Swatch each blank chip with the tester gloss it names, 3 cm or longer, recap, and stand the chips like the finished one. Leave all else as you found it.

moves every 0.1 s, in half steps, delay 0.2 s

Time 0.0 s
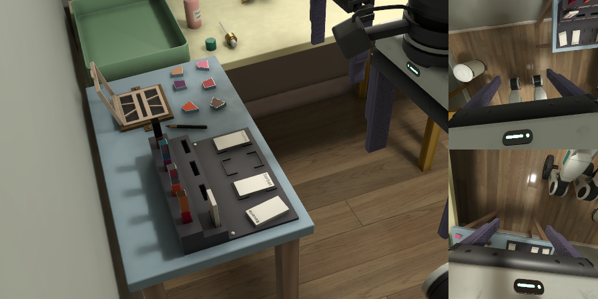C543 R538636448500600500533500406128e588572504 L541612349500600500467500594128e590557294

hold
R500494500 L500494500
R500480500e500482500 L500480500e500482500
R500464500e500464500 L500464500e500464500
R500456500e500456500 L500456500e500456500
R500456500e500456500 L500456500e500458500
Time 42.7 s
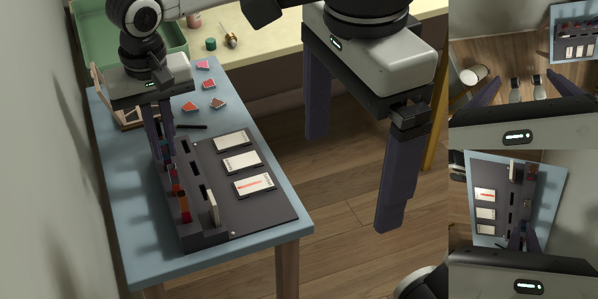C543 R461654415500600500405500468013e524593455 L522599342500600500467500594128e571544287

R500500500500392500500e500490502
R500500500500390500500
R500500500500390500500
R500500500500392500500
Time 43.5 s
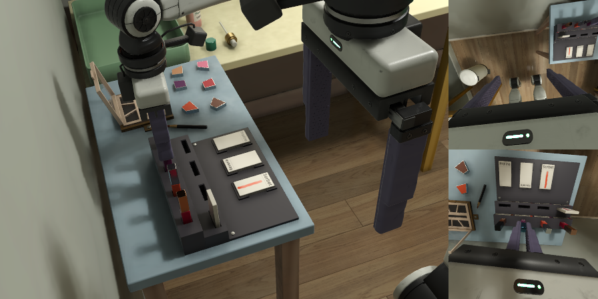C543 R461654415500600500522500402013e524591456 L522599342500600500467500594128e571544287

R500500500500392500500
R500500500500390500500
R500500500500390500500e498494500
R500500500500392500500
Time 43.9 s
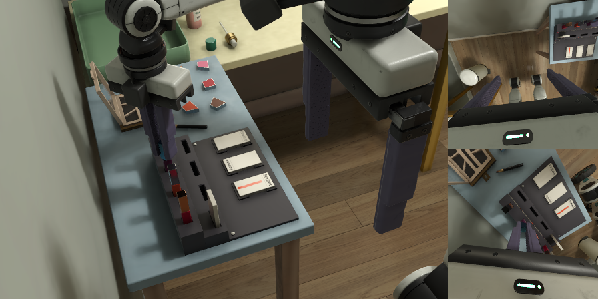C543 R461654415500600500591500459013e524590456 L522599342500600500467500594128e571544287

R500500500500392500500
R502500500500392500500
R502500500500392500500e496490500
R500500500500392498500
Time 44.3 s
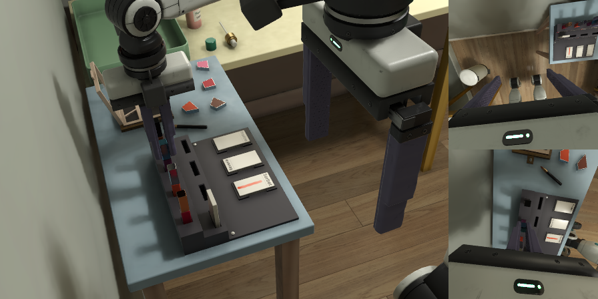C543 R461654415500600500592500540013e524589456 L522599342500600500467500594128e571544287

R500500500500392498500
R502500500500392500500
R502500500500392500500
R500500500500416500500
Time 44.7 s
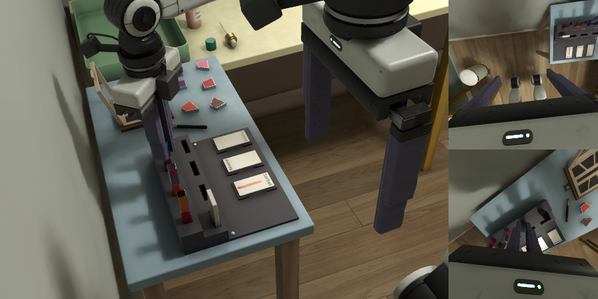C543 R461654415500600500532500595013e523588456 L522599342500600500467500594128e571544287

R500500500500460500500
hold
hold
R500500500500500500513
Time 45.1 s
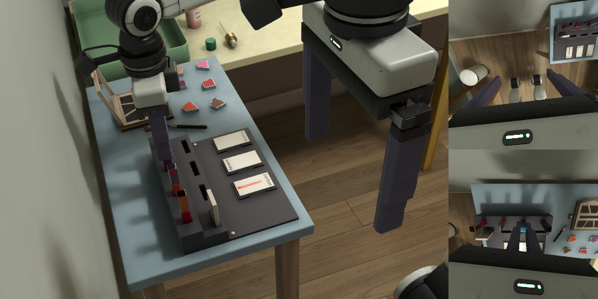C543 R461654415500600500484500599013e524588456 L522599342500600500467500594128e571544287

hold
hold
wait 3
R500500500500506500500
R500500500500544500500e496494498
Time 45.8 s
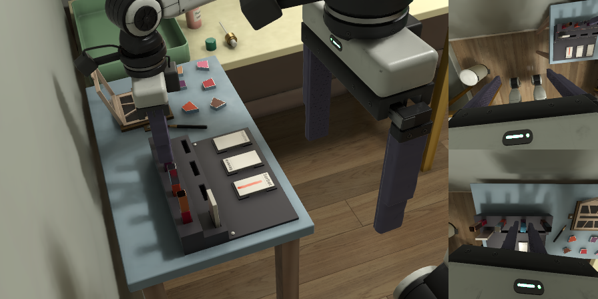C543 R461654415500600500484500599026e524588456 L522599342500600500467500594128e571544287

R500500500500582498500
R500500500500598500500
R502500500500602500500
R500500500500604500500
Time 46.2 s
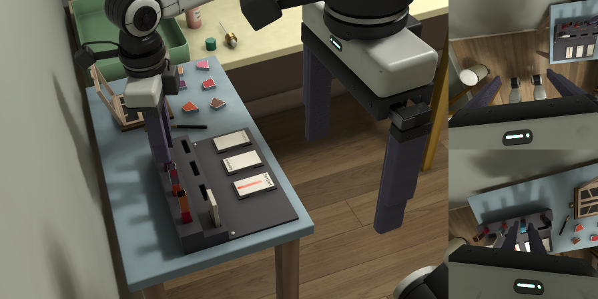C543 R461654415500600500507500600026e523588456 L522599342500600500467500594128e571545287

R500500500500602500500e498500498
R500500500500602500500
R500500500500602500500
R500502500500602498500
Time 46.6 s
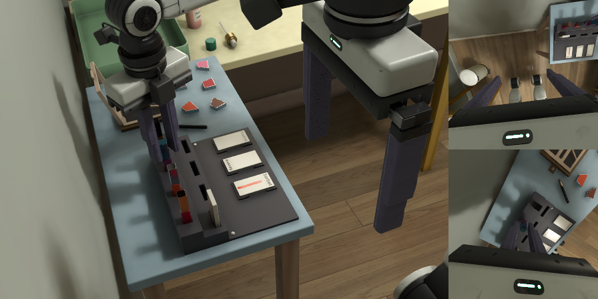C543 R461654415500600500581500558026e524589456 L522599342500600500467500594128e571544287

R500500500500602498500e500500498
R500500500500602500500
R500498500500602500500
R500500500500602500500
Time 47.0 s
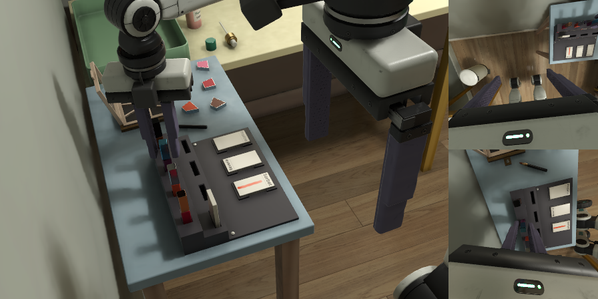C543 R461654415500600500599500484026e524589456 L522599342500600500467500594128e571544287

R500500500500604500500e498498500
R500500500500604500500
R500500500500602500500
R502500500500602498500
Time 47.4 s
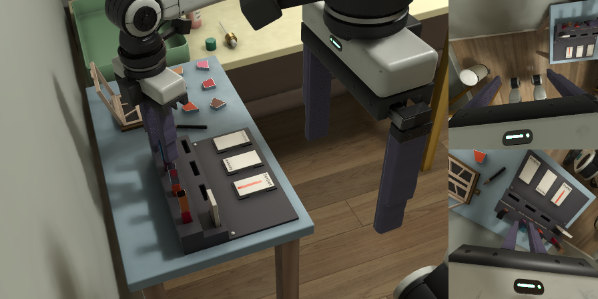C543 R461654415500600500558500419026e524590456 L522599342500600500467500594128e571544287

R500500500500602500500
R500500500500602500500
R500500500500602500500e500498500
R500500500500602500500
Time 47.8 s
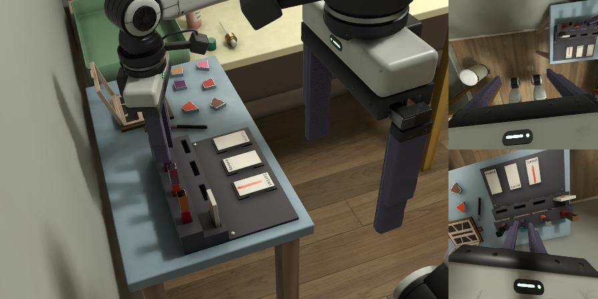C543 R461654415500600500483500401026e524591456 L522599342500600500467500594128e571544287

R500500500500602500500
R500502500500602500500
R500500500500596500500
R500500500500558500500
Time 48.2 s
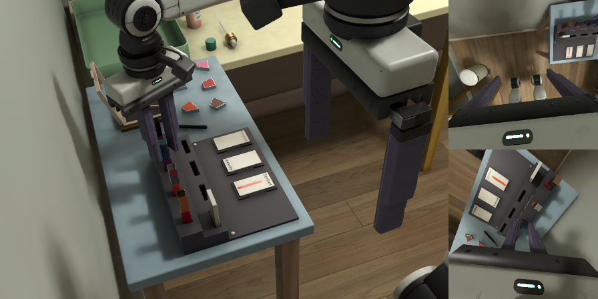C543 R461654415500600500419500442026e524592455 L522599342500600500467500594128e571544287

R500500500500520500500
hold
hold
R500500500500498500483
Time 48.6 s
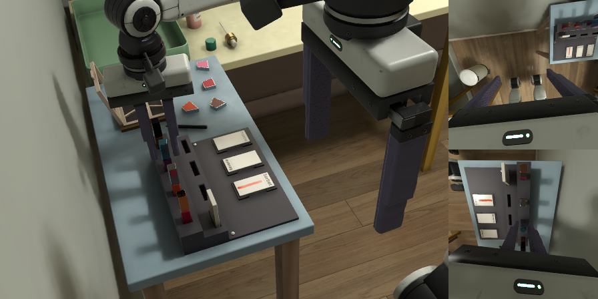C543 R461654415500600500401500484026e524593455 L522599342500600500467500594128e571544287

hold
hold
hold
hold
hold
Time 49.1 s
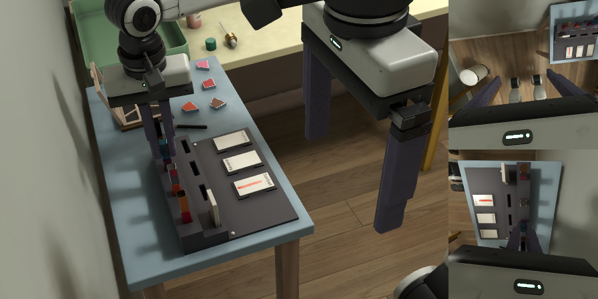C543 R461654415500600500401500484013e524593455 L522599342500600500467500594128e571544287

R500500500500494500495
R500500500500456500500
R500500500500416500500e500488504
R500500500500400500500
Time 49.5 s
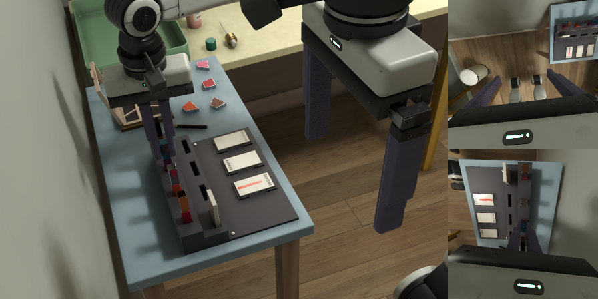C543 R461654415500600500402500482013e524593455 L522599342500600500467500594128e571544287

R500500500500398500500
R500500500498398500500
R500500500498396500500
R500500500500396500500
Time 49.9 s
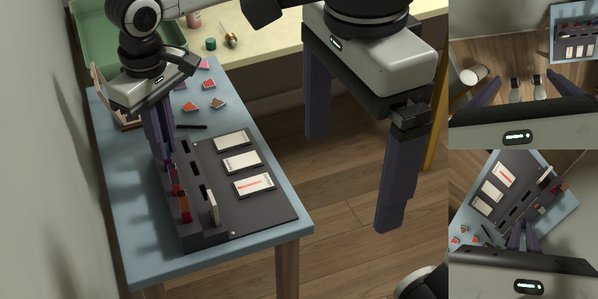C543 R461654415500600500445500417013e524591455 L522599342500600500467500594128e571544287

R500500500500398500500e500492502
R500500498500398500500
R500500500500396500500
R500500500500396500500
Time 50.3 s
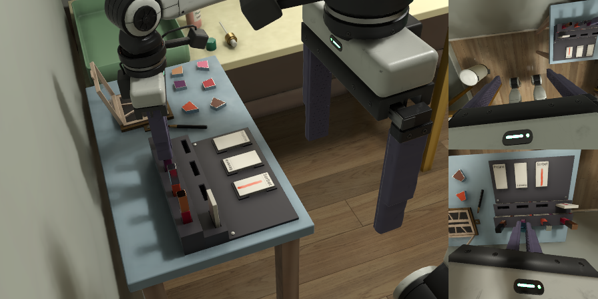C543 R461653415500600500520500402013e524591456 L522599342500600500467500594128e571545287

R500500500500398500500
R500500498500398500500e498490500
R500500498500396498500
R500500500500396498500
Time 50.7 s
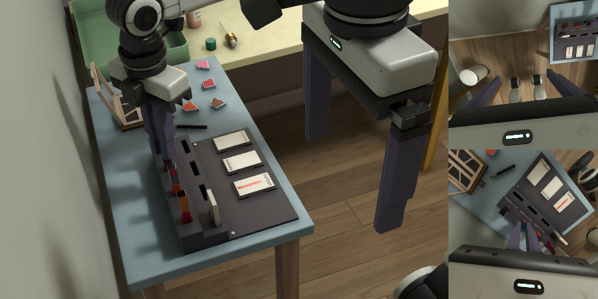C543 R461653415499600500584501445013e524590456 L522599342500600500467500594128e571545287

R502500500500396500500
R502500500498396500500
R502496500500406498500
R502480500500448498500
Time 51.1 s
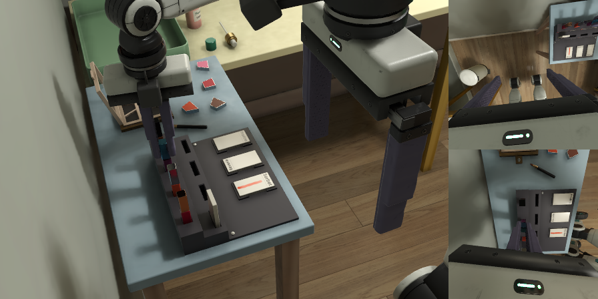C543 R461653415499600500598501522013e524589456 L522599342500600500467500594128e571544287

R500464500500494500500
R500454500500522500500e498478500
R500452500500534500500e496476498
R500454500500534500500e498480498
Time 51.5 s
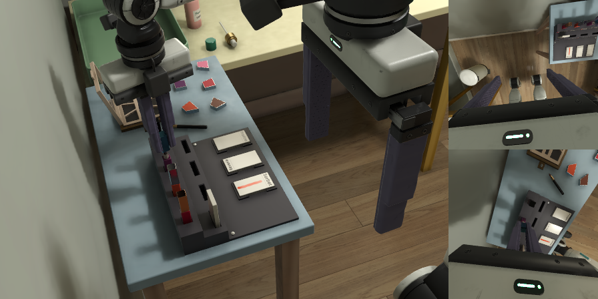C543 R461648415500600500588500548013e524587456 L522599342500600500467500594128e571544287

R500462500500530498500e498480496
R498478500500518500500e496486496
R500492500500506500500e500496500
R500498500500502500500e500500500
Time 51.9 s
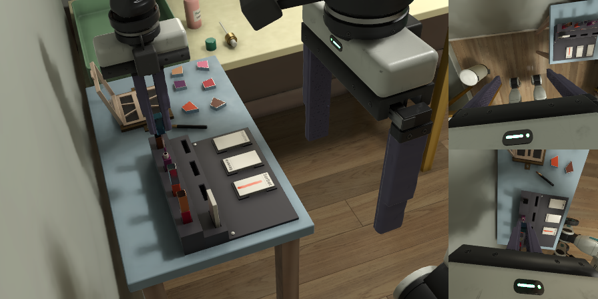C543 R461639415500600500596500526013e523583456 L522600342500600500467500594128e571544287

R500500500e500500500
Re502504500
hold
hold
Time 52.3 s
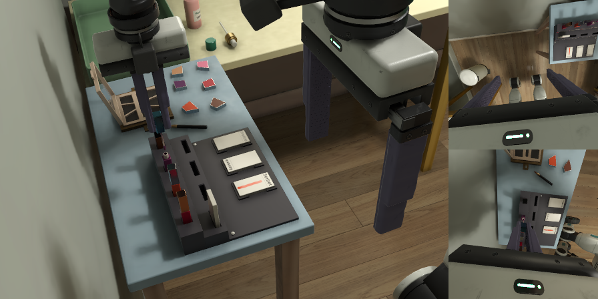C543 R461638415500600500597500525013e523582456 L522599342500600500467500594128e572545287

hold
hold
hold
R518496506
R539494513
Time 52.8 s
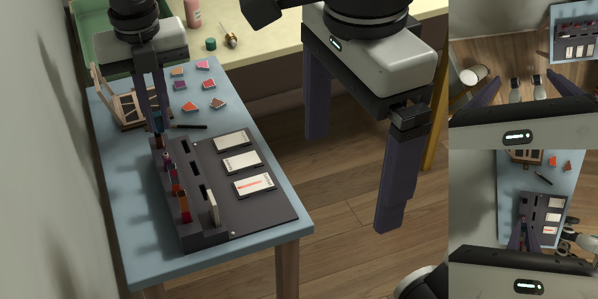C543 R461638415500600500597500525013e523583456 L522599342500600500467500594128e571544287

R562492521
R580494525
R586506527
R584526527
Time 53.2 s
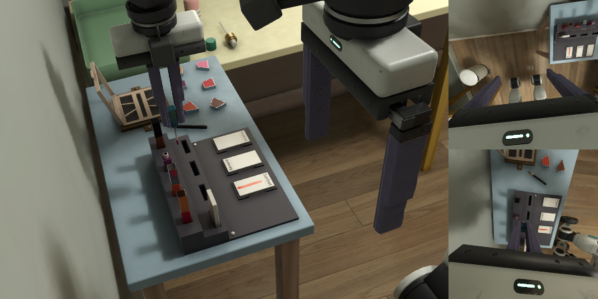C543 R469637417499600500597501525013e527583464 L522599342500600500467500594128e571544287

R567554520
R545576514e529510535
R525576508e518512520
R514562503
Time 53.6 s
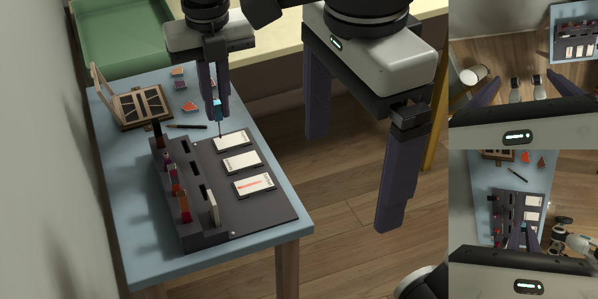C543 R485641422499600500597501525013e537586478 L522599342500600500467500594128e571544287

R506542501
R502526502
hold
R500504500
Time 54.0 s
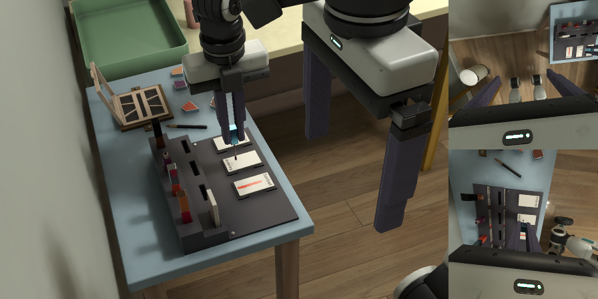C543 R490657424500600500597500525013e539589481 L522599342500600500467500594128e571544287

hold
hold
R504504502
R510506503
R516506505
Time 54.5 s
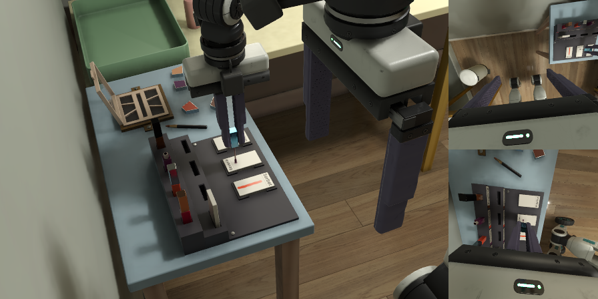C543 R490658424500600500597500525013e539589481 L522599342500600500467500594128e571544287

R520506506
R521506508
R521506508
R521506508
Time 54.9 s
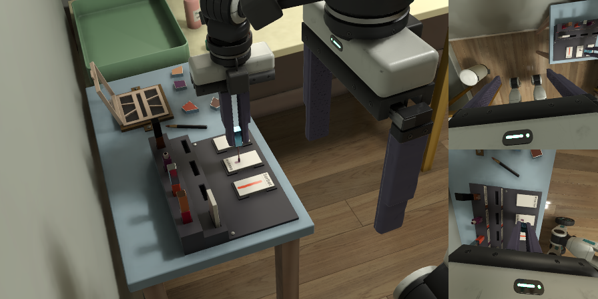C543 R492658425499600500597501525013e541589482 L522599342500600500467500594128e571544287

R522506506
R522506506
R520506506
R517504508
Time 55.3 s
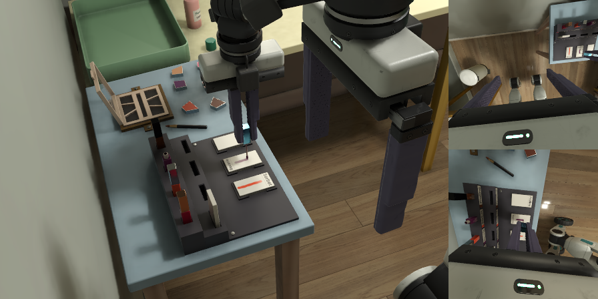C543 R496658426499600499597502525013e544588485 L522599342500600500467500594128e571544287

R514504505
R508502503
R504498502
R502486500
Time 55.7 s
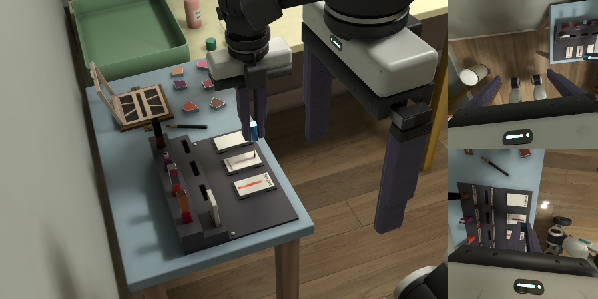C543 R499658427499600500597501525013e546588487 L522599342500600500467500594128e571544287

R500476500
R500482500
hold
hold
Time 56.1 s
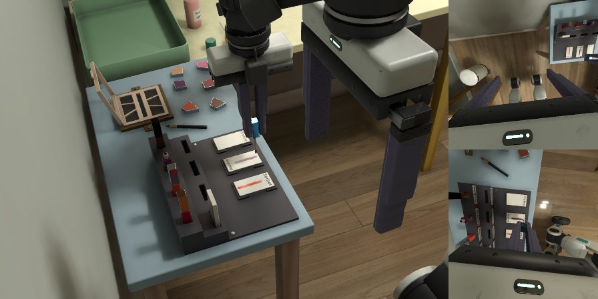C543 R500655427500600500597500525013e546587487 L522599342500600500467500594128e571544287

hold
R494482497
R484462495
R473442492
